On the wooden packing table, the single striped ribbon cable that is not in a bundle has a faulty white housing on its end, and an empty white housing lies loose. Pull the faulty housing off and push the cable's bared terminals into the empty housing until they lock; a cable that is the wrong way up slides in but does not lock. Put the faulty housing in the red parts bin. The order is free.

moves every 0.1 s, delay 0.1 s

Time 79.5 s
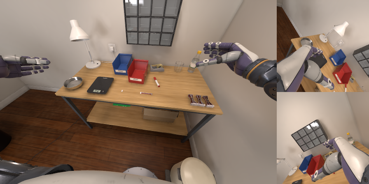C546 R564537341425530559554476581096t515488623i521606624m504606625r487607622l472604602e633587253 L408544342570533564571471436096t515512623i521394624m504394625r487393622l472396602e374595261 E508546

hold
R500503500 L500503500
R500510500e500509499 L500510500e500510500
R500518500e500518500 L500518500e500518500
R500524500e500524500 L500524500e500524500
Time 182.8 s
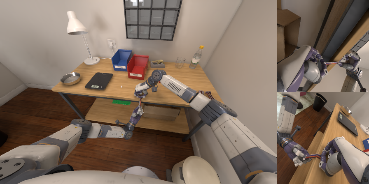C545 R505628367498600496402499518000t517541605i520550606m506545563r490543556l478542551e583585307 L507641356556419520486468406000t520460609i519447611m507455563r490457556l478458551e428617303 E508546

hold
L499527491
hold
L498528491
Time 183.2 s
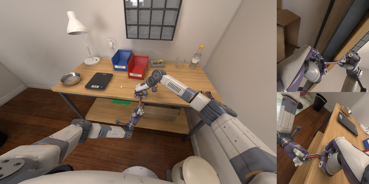C545 R505628367498600496402499518000t517541605i520550606m506545563r490543556l478542551e583585307 L507641356555419520486468406000t521460609i519447612m507455563r490457556l478458551e428617303 E508546

L498528491t501474478i506526473
L498529491
L498529491
Lt498472474i506524475
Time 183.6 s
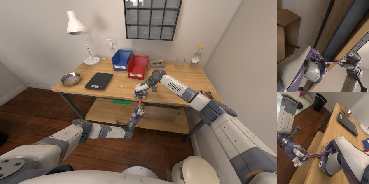C545 R505628367498600496402499518000t517541605i520550606m506545563r490543556l478542551e583586307 L507642356556419520486468406000t522460609i519447612m507455563r490457556l478458551e429617303 E508546

Lt494499499i500498500m500500503r500501502l501501502
Lm500501506r500502505l501502505
Lt494495497i500502498m500501507r500502506l501502506
Lt499481486i503515488m500500504r500501503l501501503
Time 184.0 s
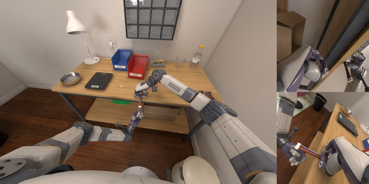C545 R505628367498600496402499518000t517541605i520550606m506545563r490543556l478542551e583585307 L507648353557421522486465407000t521459608i519449608m507456566r490458558l478459553e429619300 E508546

Lt501480485i504517487m500500499r500499499l500500499
Lt502479484i505519486m500500497
Li505518486r500499497l500499498
Lt501481485i504517487m500500497l500499498
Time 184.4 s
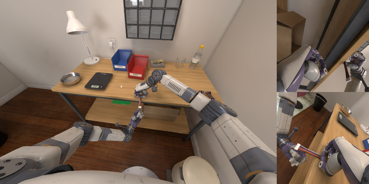C545 R505628367498600496402499518000t517541605i520550606m506545563r490543556l478542551e583585307 L507648353557421522486465407000t520457607i519449608m507456567r490458560l478460554e429619300 E508546

Lt501482485i504516487m500499498r500499498
L500501499497499500500t501485487i504513489r500500499
L499498492491496499500t500495493i502504494m500500502r500500502l501500502
L499496487485494498500t498509499i499491499m499500505r500501504l501502505
L499495485483493497500t497515501i498485502m499502508r500503505l500501503
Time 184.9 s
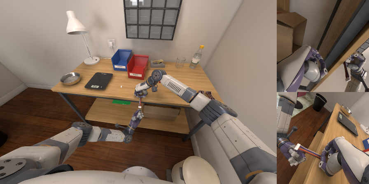C545 R505628366498600496402499518000t517541605i520550606m506545563r490543556l478542551e583585307 L507648352556422527488460409000t520458606i519448606m507456565r490458558l478459553e427619299 E508546

L499495485483493497500m500500507r500502504
L499496485483493497500t499508501i499493502r500501503l500500502
L499494487483493497500t500502500i500499500
L499494487482493497500t500499500i500501500r500500502
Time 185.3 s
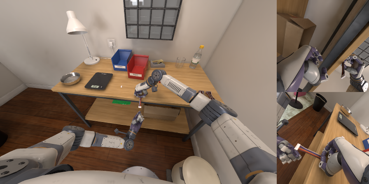C545 R505628367498600496402499518000t517541605i520550606m506545563r490543556l478542551e583585307 L506646347550428547494442418010t517471606i518434608m506457573r490461563l478460556e419620294 E508546

L499493489483493497500i500502500l500500502
L499493490483493497500r500499501e493501494
L499492491483493497500t500499500l501500501
L499491492483493497500t500499500
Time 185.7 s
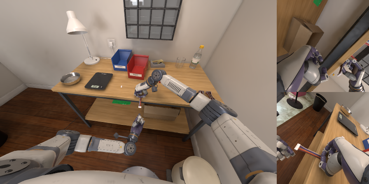C545 R505628367498600496402499518000t517541605i520550606m506545563r490543556l478542551e583585307 L505643341540442571499423437010t517471606i518436608m507456574r490460566l478461559e415620290 E508546

L499490493483493498500i500501500
L499490494483493497500t500499500
L499490495483493497500t500499500
L500490495483493497500
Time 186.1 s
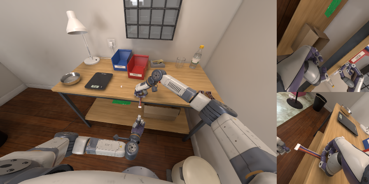C545 R505628367498600496402499518000t517541605i520550606m506545563r490543556l478542551e583585307 L504639338531459586501410457008t517470606i518436608m507456574r490460566l479460559e414621288 E508546

L500489496483492497500
L500488497483492497500
L500488500484493498500
L500488502485495498500
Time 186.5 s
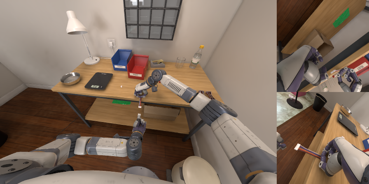C545 R505628367498600496402499518000t517541605i520550606m506545563r490543556l478542551e583585307 L504635336522477595501403477008t517469606i518437608m507456574r490460566l479460559e418623288 E508546

L501490506489496498500
L501492511494497499500
L502495513
L501498509
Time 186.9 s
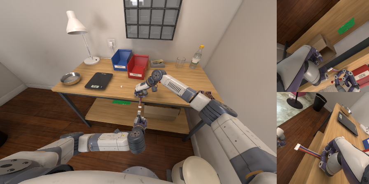C545 R505628367498600496402499518000t517541605i520550606m506545563r490543556l478542551e583585307 L503630337514495599499400495008t517469606i518437608m507456574r490460566l479460559e422623290 E508546

hold
hold
L503499511499497500500
L505497520499494500500
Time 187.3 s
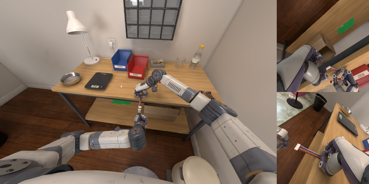C545 R505628367498600496402499518000t517541605i520550606m506545563r490543556l478542551e583585307 L504629339514495599499400495008t517469606i518437608m507456574r490460566l479460559e422623291 E508546

L505497520499495500500
L502499514
L501501510
L501502509
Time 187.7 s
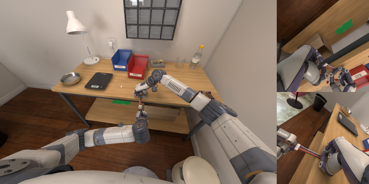C545 R505628367498600496402499518000t517541605i520550606m506545563r490543556l478542551e583585307 L505628345508496600500400496008t517469606i518437608m507456574r490460566l479460559e427623293 E508546

L501502509
L500501509
hold
hold
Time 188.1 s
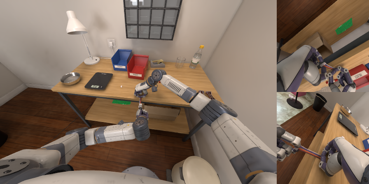C545 R505628367498600496402499518000t517541605i520550606m506545563r490543556l478542551e583585307 L505628348508496600500400496008t517469606i518437608m507456574r490460566l479460559e427622294 E508546

hold
Lt500496500i500506500
hold
hold
Lt500498500i501506500
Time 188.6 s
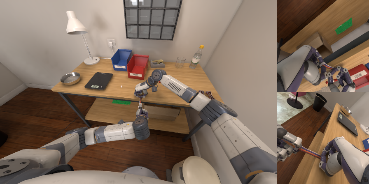C545 R505628367498600496402499518000t517541605i520550606m506545563r490543556l478542551e583585307 L505628349508496600500400496005t517467607i518439608m507456574r490460566l479460559e427622295 E508546

Lt500498500i501506500
Lt500503500i501506499
Lt501499499i501503498
Lt502489494i502510493m500500498r500500498l500500498
